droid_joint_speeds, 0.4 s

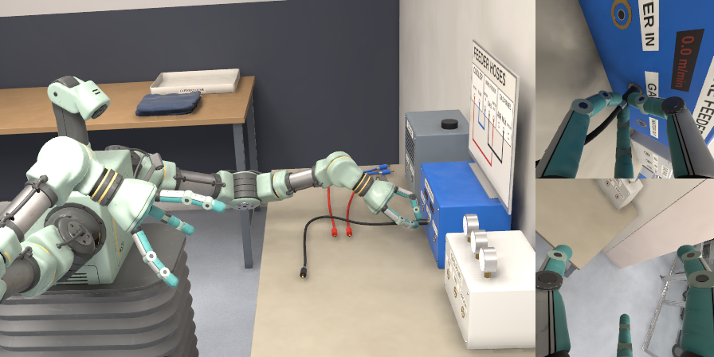R joints 40 103 18 140 -103 97 -88, 322 -352 350, 78 7 -62, 27 -93 23, 142, tips 0 -82 147, 71 41 147, -71 41 147. L joints 59 32 -37 68 -152 64 13, 779 304 64, 80 -16 -58, 60 31 74, 8, tips 0 13 144, 10 -7 146, -8 -7 145. Torso joints 296. Base. Camera 551 -1446 880, -8 93 -36, 100 6 -6

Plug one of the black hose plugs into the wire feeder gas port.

[-0.02, 0.01, 0.00, 0.00, 0.00, -0.01, 0.01, 0.00, 0.000, 0.000, 0.000, 0.000, 0.000, 0.000, 0.000, 0.000, 0.000, 0.03, -0.03, 0.00, -0.09, 0.03, -0.03, -0.05, 0.93, 0.000, 0.000, 0.000, 0.000, 0.000, 0.000, 0.000, 0.000, 0.000, 0.000, 0.000, 0.000, 0.000]
